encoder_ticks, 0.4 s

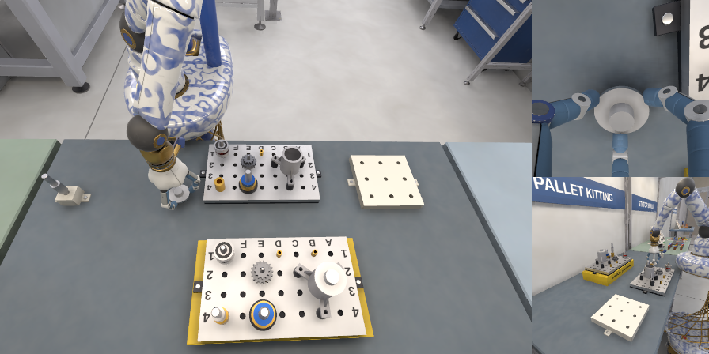R joints -54 41 -48 130 57 35 -85, 397 71 888, -1 -1 -100, 68 73 -1, 51, tips 0 -32 146, 30 17 146, -29 17 146. Torso joints 592. Base. Camera 743 270 1525, -53 6 -85, 4 100 5
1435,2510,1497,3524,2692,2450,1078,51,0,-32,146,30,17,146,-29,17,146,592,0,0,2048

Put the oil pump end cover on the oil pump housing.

1239,2430,1336,3507,2549,2556,1257,37,0,-15,140,7,4,137,-6,4,137,593,0,0,2048
